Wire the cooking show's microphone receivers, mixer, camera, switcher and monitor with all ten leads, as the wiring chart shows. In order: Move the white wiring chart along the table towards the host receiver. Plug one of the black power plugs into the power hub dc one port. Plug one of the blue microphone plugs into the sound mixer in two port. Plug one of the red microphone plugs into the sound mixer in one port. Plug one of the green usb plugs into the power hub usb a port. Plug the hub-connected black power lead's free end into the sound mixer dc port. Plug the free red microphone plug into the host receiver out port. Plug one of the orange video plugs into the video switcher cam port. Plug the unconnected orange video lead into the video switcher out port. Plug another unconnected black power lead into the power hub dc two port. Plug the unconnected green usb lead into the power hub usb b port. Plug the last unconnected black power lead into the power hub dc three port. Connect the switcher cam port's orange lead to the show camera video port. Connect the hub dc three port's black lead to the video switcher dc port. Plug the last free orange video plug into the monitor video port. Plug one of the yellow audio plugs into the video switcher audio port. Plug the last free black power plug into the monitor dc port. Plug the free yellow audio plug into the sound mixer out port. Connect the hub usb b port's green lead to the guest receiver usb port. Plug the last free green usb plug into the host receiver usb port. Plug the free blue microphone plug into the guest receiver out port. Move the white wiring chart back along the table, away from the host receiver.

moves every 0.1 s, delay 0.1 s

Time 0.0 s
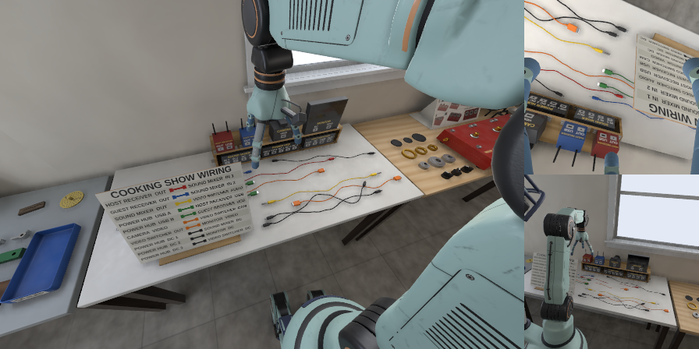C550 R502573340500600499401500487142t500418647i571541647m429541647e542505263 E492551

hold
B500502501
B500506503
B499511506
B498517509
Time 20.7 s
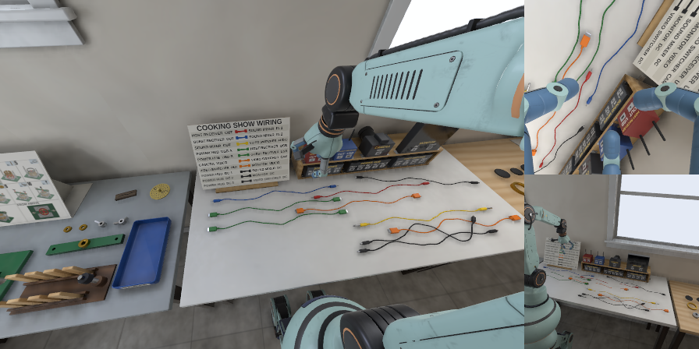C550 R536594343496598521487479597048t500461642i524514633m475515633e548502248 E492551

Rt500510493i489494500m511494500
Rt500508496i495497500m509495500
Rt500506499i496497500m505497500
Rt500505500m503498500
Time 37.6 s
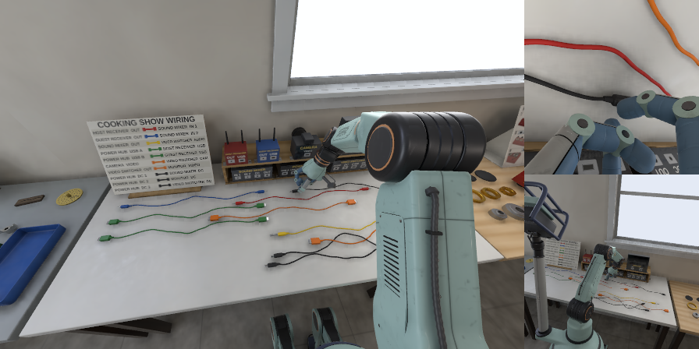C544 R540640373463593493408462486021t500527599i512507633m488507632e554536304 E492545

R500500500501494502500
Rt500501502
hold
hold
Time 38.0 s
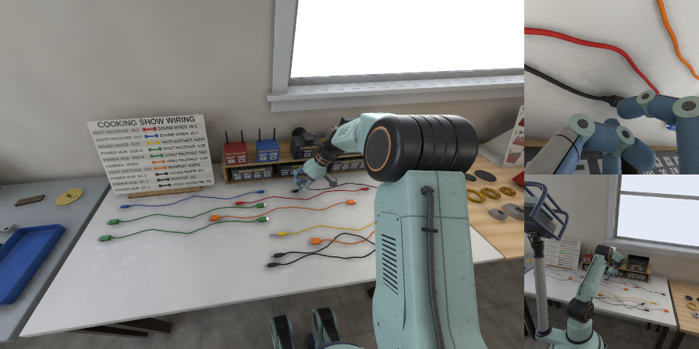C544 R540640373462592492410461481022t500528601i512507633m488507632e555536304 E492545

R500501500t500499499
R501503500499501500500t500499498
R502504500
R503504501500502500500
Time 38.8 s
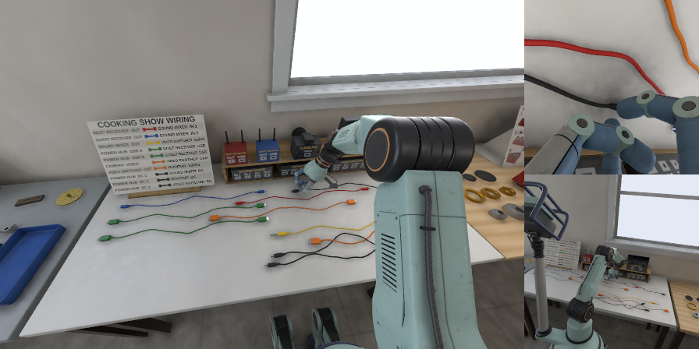C544 R542643373461592493409461484021t500527600i512507633m488507632e555538305 E492545

R500505500t500501502
R500506500
R500506500t500499498
R500505500
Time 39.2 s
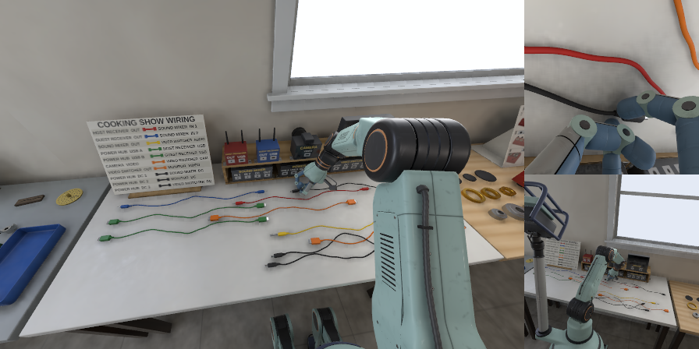C544 R542646373461592493409461484022t500528601i512507633m488507632e556539306 E492545

R500505500
R500500500
hold
Rt500500501
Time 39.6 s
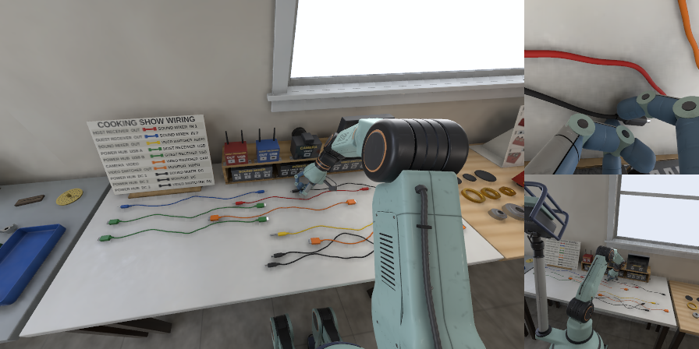C544 R542646373461592493409461484021t500527599i512507632m488507632e556539306 E492545

Rt500501501
Rt500501502
Rt500501502
hold
R497500500t500499498
R493499499
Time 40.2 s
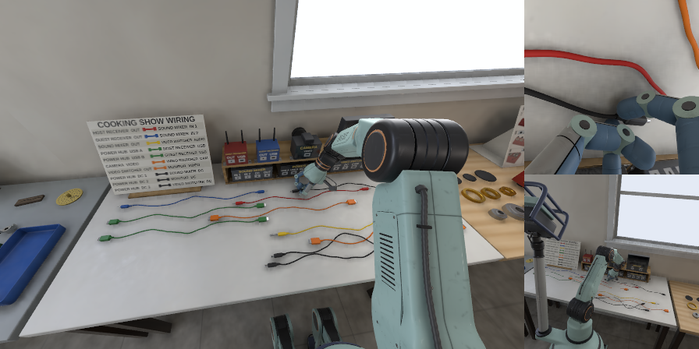C544 R542646373462592493409461484022t500528602i512507632m488507632e555539306 E492545

R493499499
R497499499
hold
Rt500500501
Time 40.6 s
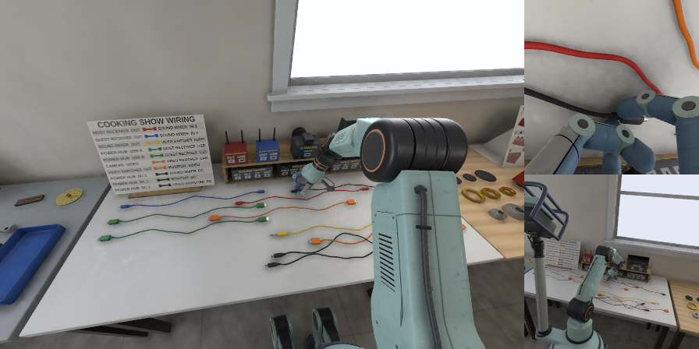C544 R540646372462592493409461484021t500527599i512507633m488507632e554538306 E492545

Rt500501501i498499500m502499500
Rt500501502i494496501m506496501
Rt500501502i491495495m509495496
Ri491494494m509495494
Rt500499498i489494491m511495491
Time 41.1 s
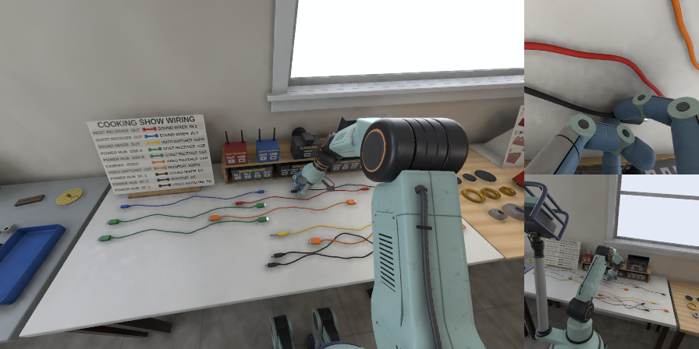C544 R540646373462592493409461484016t500528602i509504633m491504633e555538306 E492545

Ri490497493m510497493
hold
Rm509500495
hold
hold
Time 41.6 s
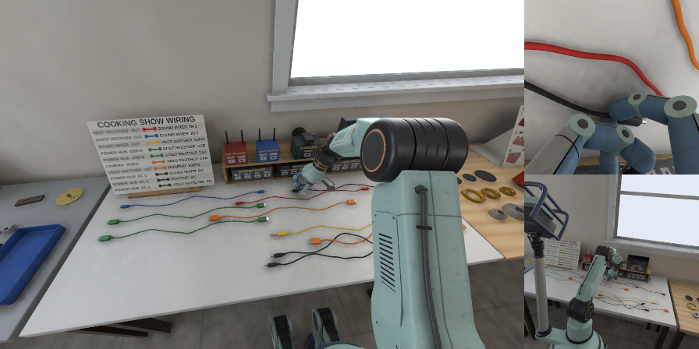C544 R540646372462592493409461484013t500527599i508501631m491501631e555538306 E492545

R500492500499507498500t500501501
R500485499499515496500
R501482498499517496500
R501483499499517496500
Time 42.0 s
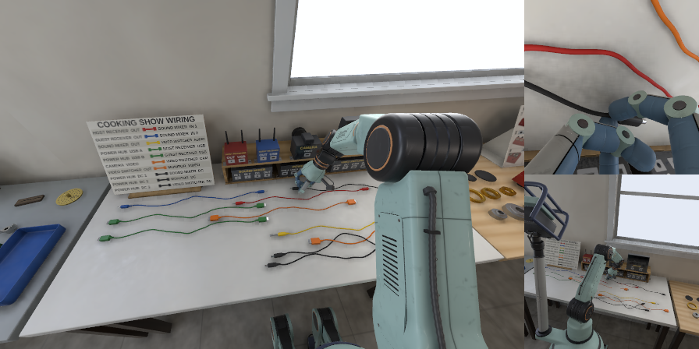C544 R540641372465594498406465501014t500528600i508501631m491501631e553533302 E492545

R501484500499518496500
R501484499499518497500
R502485499499517497500
R503486499499517497500
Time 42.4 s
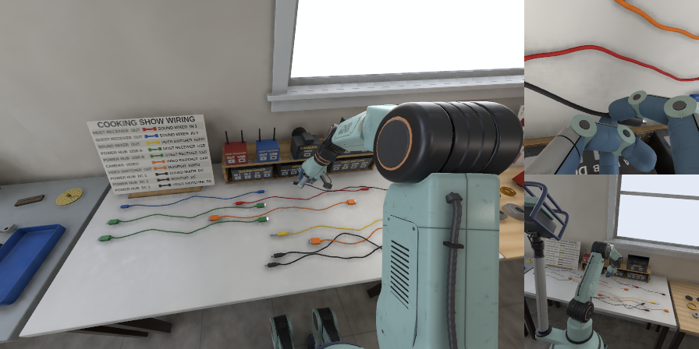C544 R541634372470595505408470526014t500528600i508501631m491501631e552527295 E492545

R503488499500518498500
R503489500500518498500
R503491500500517498500
R502494500501517499500
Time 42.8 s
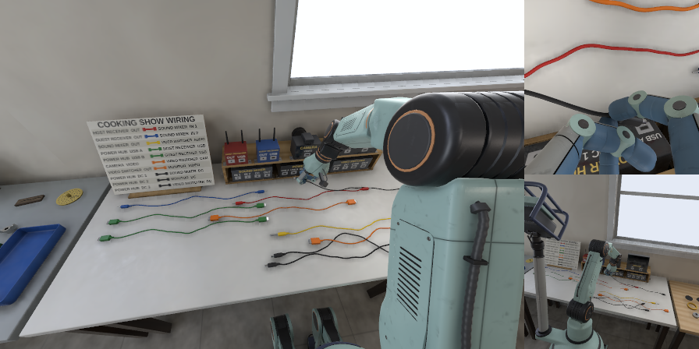C544 R542629372476596513418473550014t500528600i508501631m491501631e551523290 E492545

R502497499501518499500
R503499500501518499500
R503502500502518500500
R503506500502518500500
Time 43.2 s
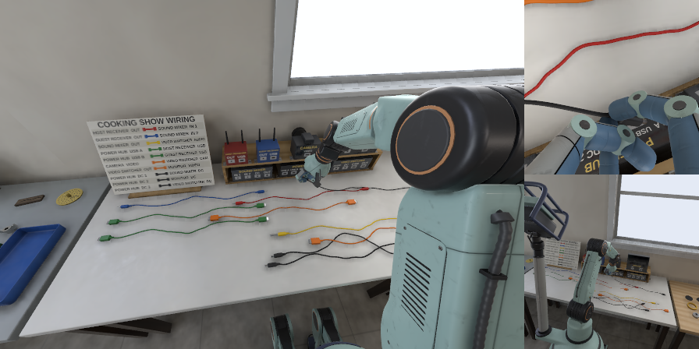C544 R544629373481596521435472570014t500528600i508501631m491501631e550521287 E492545

R503508500502518500500
R503510502502517500500
R503511504503517501500
R502511506503518502500
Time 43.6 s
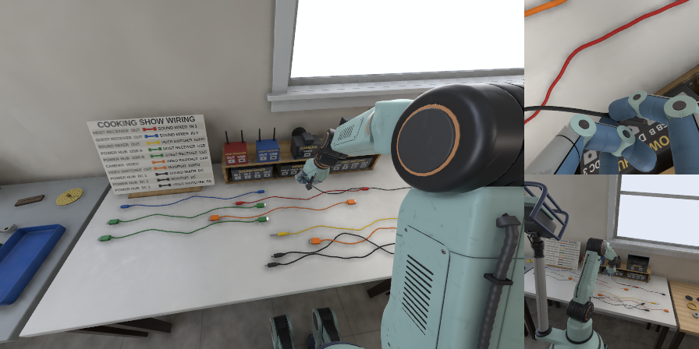C544 R545633374488595528456469584014t500528600i508501631m491501631e549520286 E492545

R502509508503518502500
R503509510503517502500
R503509512504516502500
R503508513504515502500
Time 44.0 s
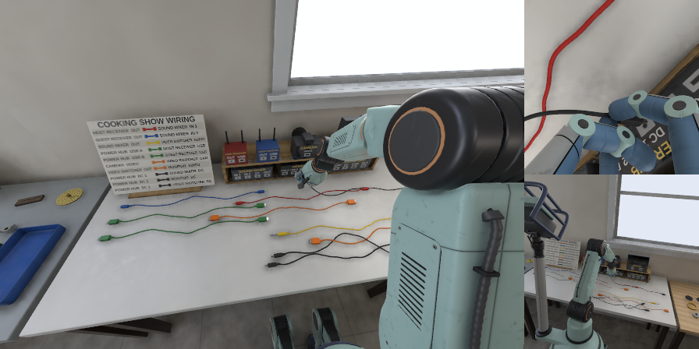C544 R547637378493593535480464591014t500528600i508501631m491501631e549522289 E492545

R501504508502509501500
R500501502
hold
hold
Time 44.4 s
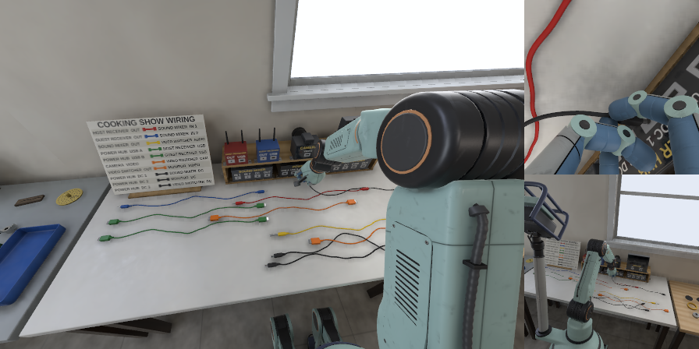C544 R547638380495593537488462592014t500528600i508501631m491501631e548523290 E492545

R501501503499500500500
R501502506498500499500
R501502507
R501502506499500500500
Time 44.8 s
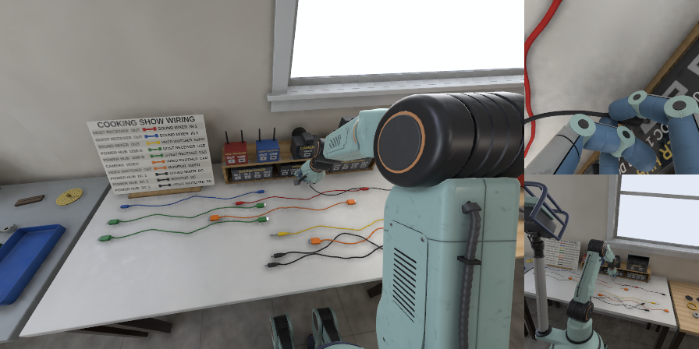C544 R547639382496593535487464593014t500528600i508501631m491501631e548525292 E492545

R502503506
R502503505
R501501504
R499499503
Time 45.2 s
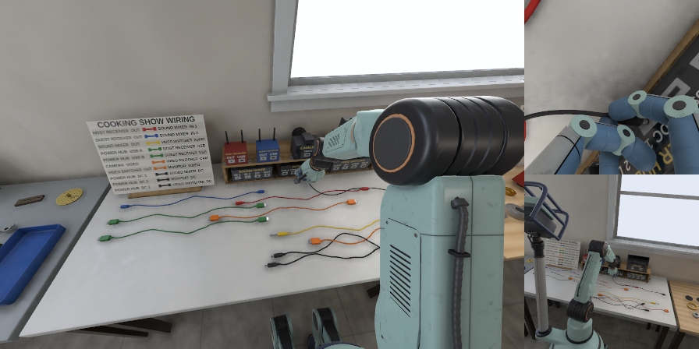C544 R548640384495594535487465593014t500528600i508501631m491501631e549526294 E492545

hold
hold
hold
R500500504501500500500
R499500506
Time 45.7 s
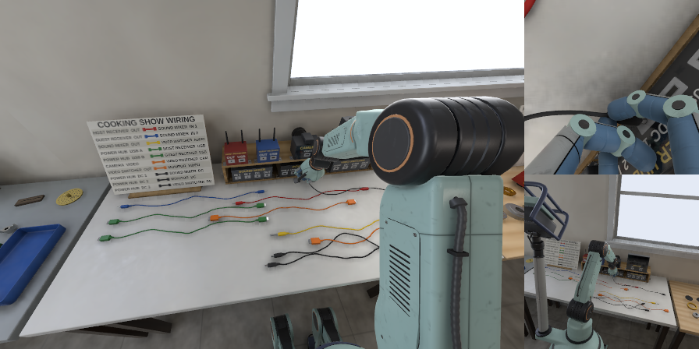C544 R548640385495594535488465593014t500528600i508500631m491500631e549527295 E492545

R498500508502500500500
R498500509
R498500510502500501500
R498500511
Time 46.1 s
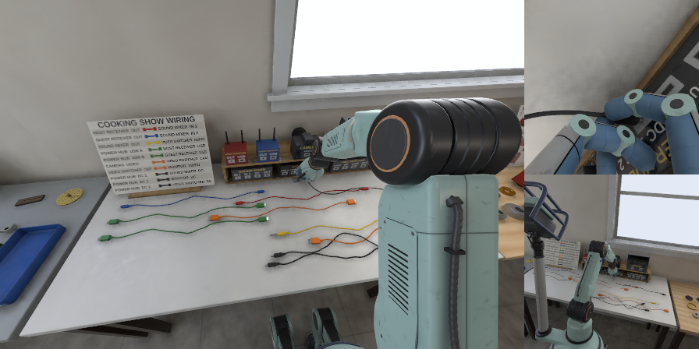C544 R547640387495593537488463592015t500528600i508496629m491497629e549527296 E492545

R499499512502501500500t500499499m508505498
R498499512i491507498m507506499
R498499511i491507498m508506499
R499500507
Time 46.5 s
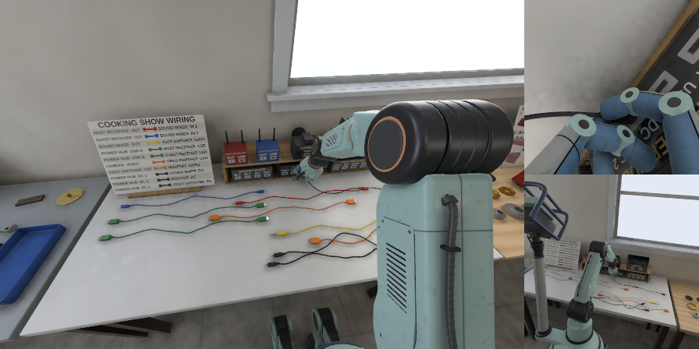C544 R547640389495592538488461592016t500527599i508493627m491494628e548528297 E492545

R500500503t500500501i494504499m508507499
R500500499m506505499
R501501495
R501501492t500501502
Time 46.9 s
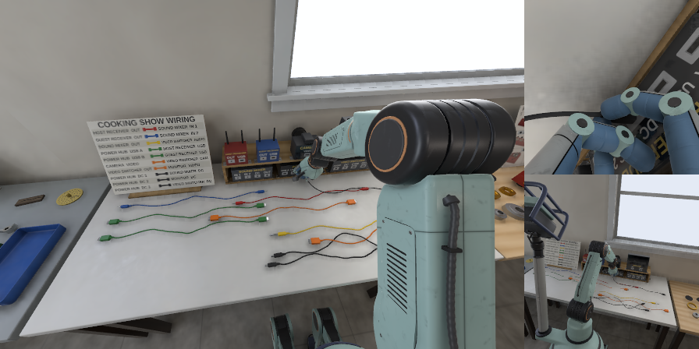C544 R547639388495592539489461591015t500527600i508495628m491496629e548527295 E492545

R501501494t500501501i493500497m506501497
Rt500500498m507498495
Ri493498495m507498495
Ri493499496m507499496
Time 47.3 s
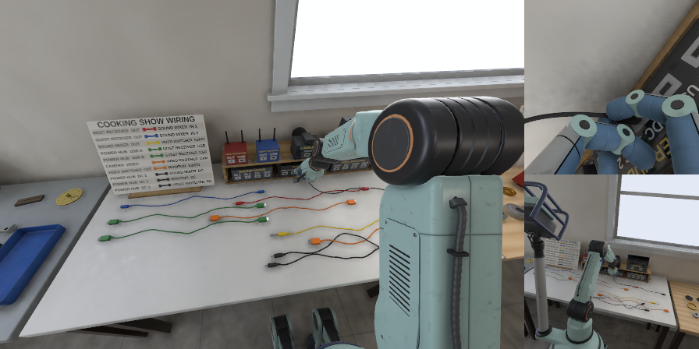C544 R547639386495592539488461591014t500528599i508499630m491500631e549526294 E492545

Rt500490514i502505503m499504503
R500500496t500463532i509509503m493508503
R501500495t500459530i509510502m492509502
R501499496t500468519i507509501m494508501
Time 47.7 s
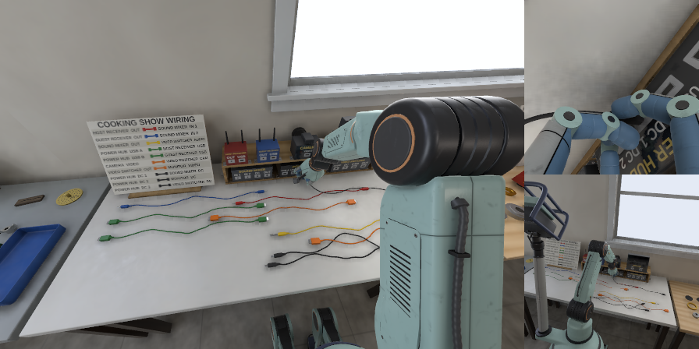C544 R548639385495592539488461591004t500499626i514506633m486506633e549526294 E492545

R501497496t500484507i501503500m499503500
R501489494500503500500t500490504i499500500m501500500
R500481490499506500500t500493502
R497478481498511501500t500498500
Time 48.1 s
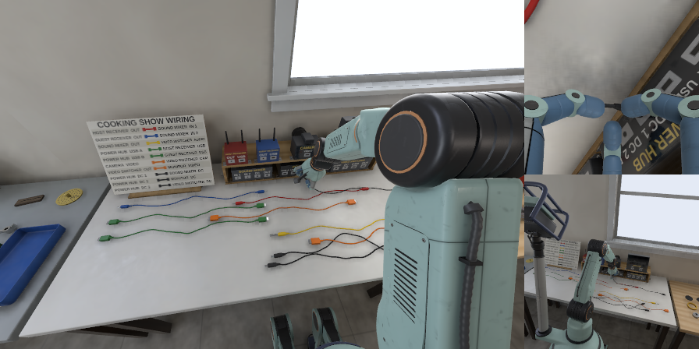C544 R548635382497592539493461592020t500481633i515509633m485509633e548523289 E492545

R493481476497516501500t500502499
R479486481497518501500i499499500
R465491490497519500500
R458496495498519500500
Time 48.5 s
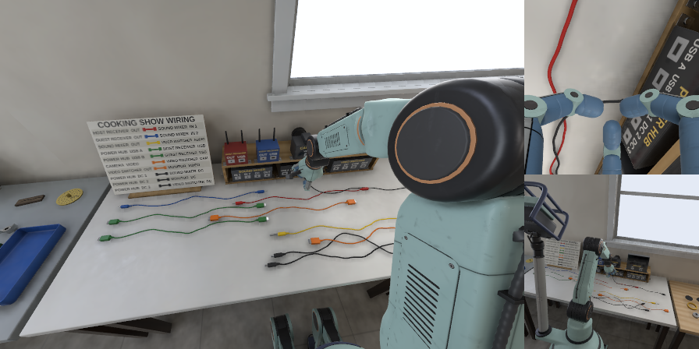C544 R539628374506594535517465592018t500483632i514509633m485509633e544518283 E492545

R457499497499519500500
R456500496499519500500
R456499496499519500500
R456500495500519500500
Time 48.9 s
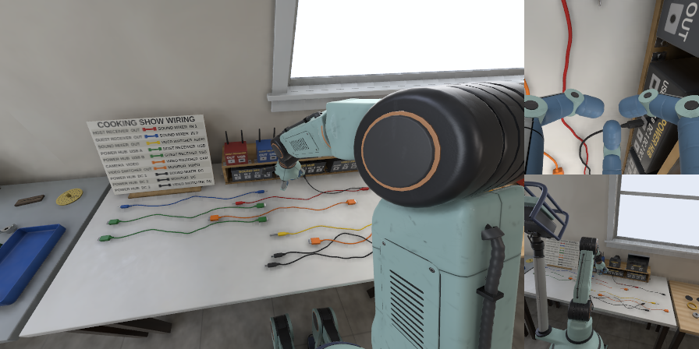C544 R520628373516594530542466584017t500483632i514508633m485509633e536521285 E492545

R456501496501519500500
R458503496501518499500
R460506496501518499500
R464515497502518499500
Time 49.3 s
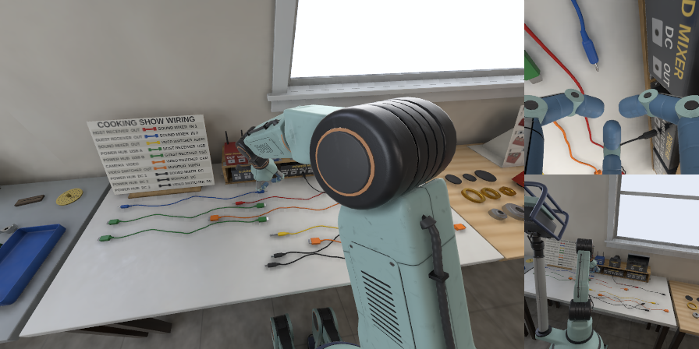C544 R502629371525593526563464569017t500483632i514508633m485509633e525527289 E492545

R471524498503517499500
R482526499502512499500
R493523500501507500500
R498513500501503500500
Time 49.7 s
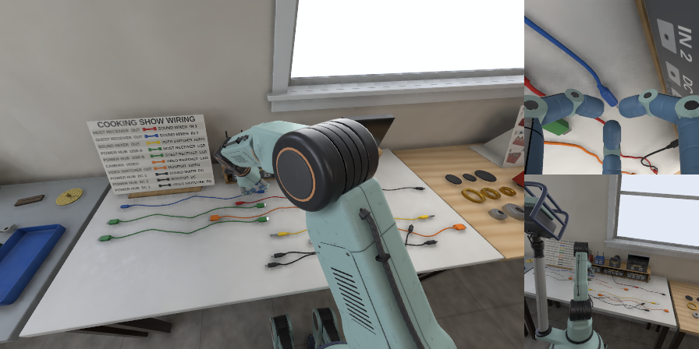C544 R494639370532592523574461555017t500483632i514508633m485509633e517536295 E492545

hold
R500500499500500500500
hold
Rt500507503
Rt500508504
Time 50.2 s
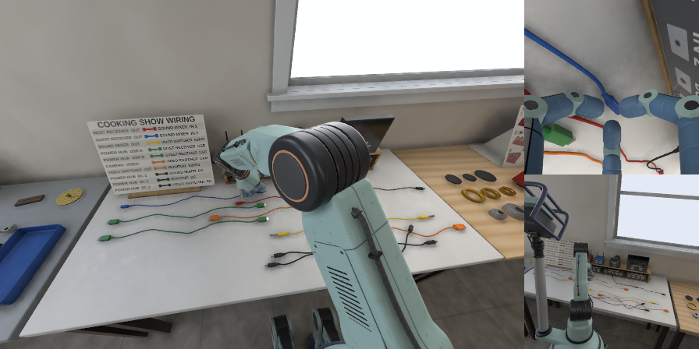C544 R494640370532592523575460554017t500483632i514508633m485509633e516536295 E492545

Rt500514496
Rt500517490
Rt500517489
Rt500516488
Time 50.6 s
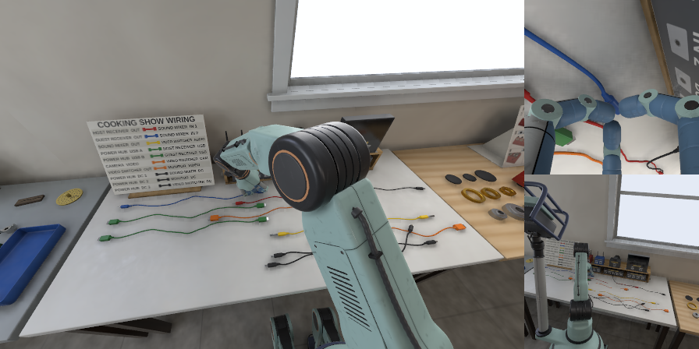C544 R494640370532592523574461554007t500501628i514508633m485509633e516536295 E492545

Rt500514487
Rt500513486
Rt500512485
Rt500511486
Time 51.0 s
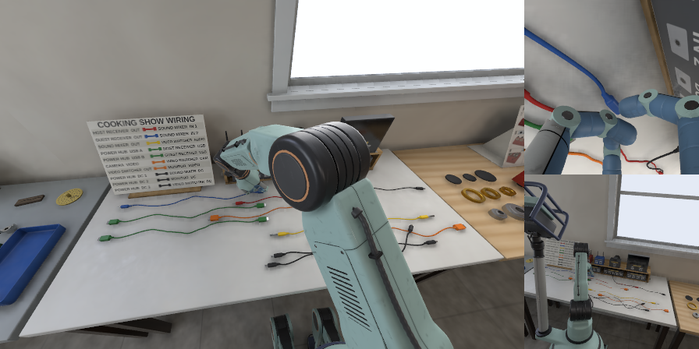C544 R494640370532592523574461554018t500519613i514508633m485509633e516536295 E492545

hold
hold
R500501500
R499503500
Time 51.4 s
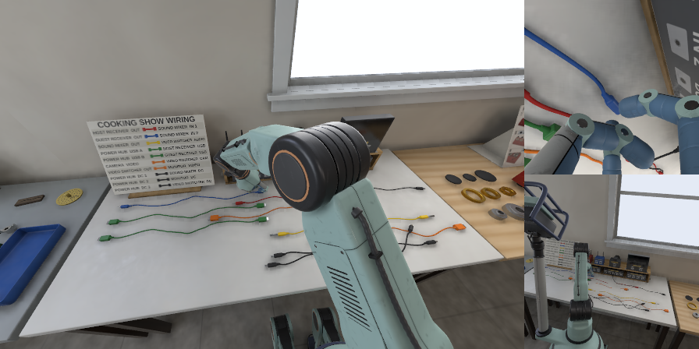C544 R494640370532592523574461554024t500528601i514508633m485509633e516536295 E492545

R498504499500501500500
R497504499t500500501
R498504499
R498504499500500501500
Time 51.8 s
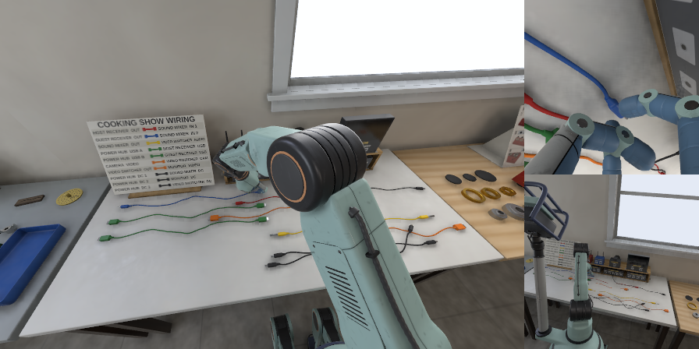C544 R493642370532592523575461553025t500528601i514508633m485509633e515537296 E492545

R499505500t500500498
R499505500t500500497
R500505500
R500506500
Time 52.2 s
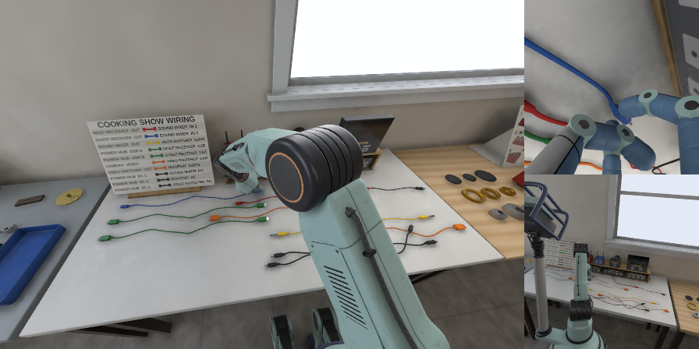C544 R492644369531592523575461553025t500528599i514508633m485509633e515538296 E492545

R500500500m500499500
Rt500500501
Rt500500502
hold
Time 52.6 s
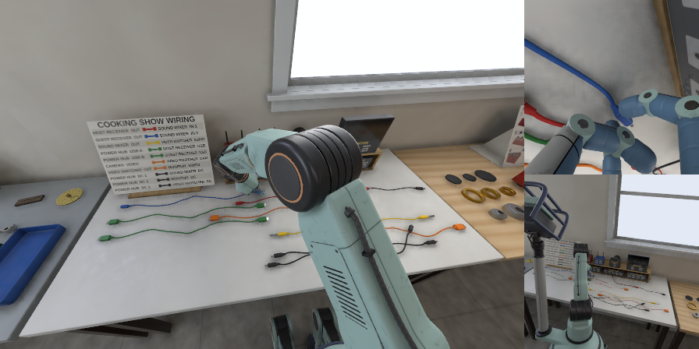C544 R492644369531592523575461553024t500528600i514508633m485508633e515538296 E492545

Rt500500502
hold
Rt500500499
R500499500t500500498
hold
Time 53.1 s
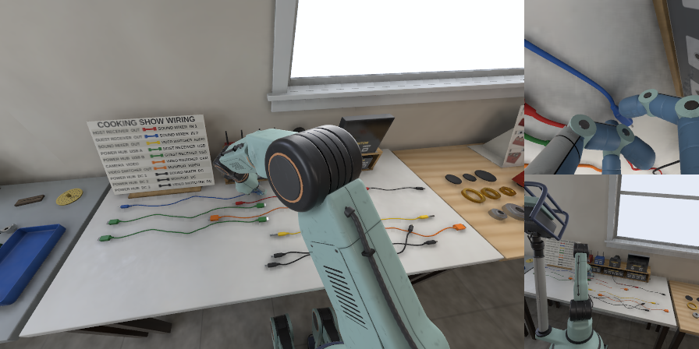C544 R492644369531592523575461553024t500528600i514508633m485508633e515538296 E492545

R500499500
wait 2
Rt500500501
R500502500t500500502
R500504500
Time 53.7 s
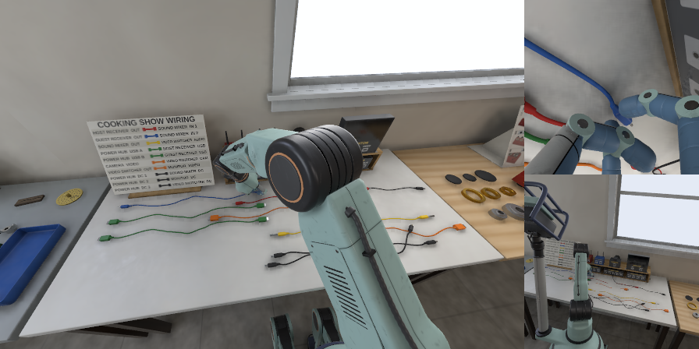C544 R492644369531592523575461553024t500528600i514508633m485508633e515538296 E492545

R500505500
R500506500t500500498
R500506500
R500506500
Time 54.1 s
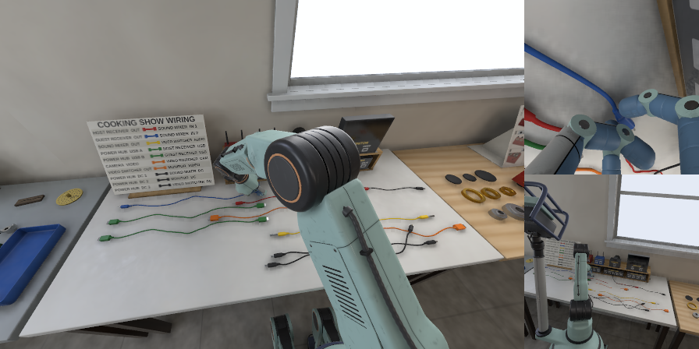C544 R492646369531592523575461553024t500528600i514508633m485508633e515539297 E492545

R500500500
hold
Rt500500501
hold
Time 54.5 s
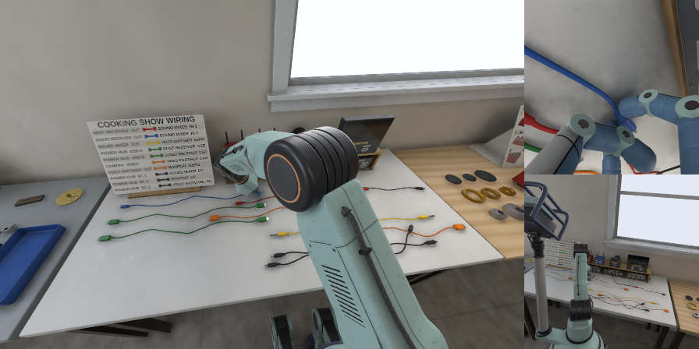C544 R492646370531592523575461553024t500528600i514508633m486508633e515539297 E492545

Rt500500502
Rt500500502
Ri494496501m506497501
Rt500500498
Ri491495495m506497501
Ri492495493m510494493
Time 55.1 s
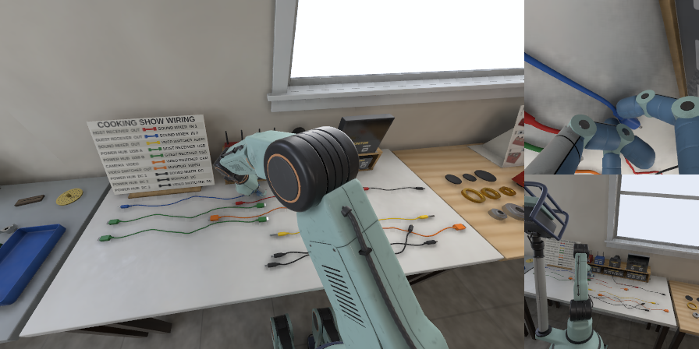C544 R492646370531592523575461553019t500528601i510506634m490506634e515539297 E492545

Ri494496494m510494491
Ri494499496m509495492
Rt500500501i494501498m507497495
Rm507498496
